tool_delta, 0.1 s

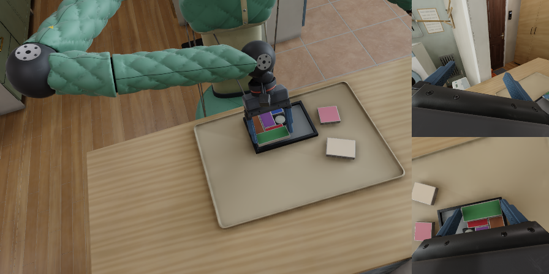R 50 781 491, 12 86 -49, -97 0 -24, 88. L 465 464 571, -19 7 -98, -91 36 20, 110. Camera 831, -14 84 53, 99 17 0

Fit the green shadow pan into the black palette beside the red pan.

R500500501499500501495 L500500500500500500500
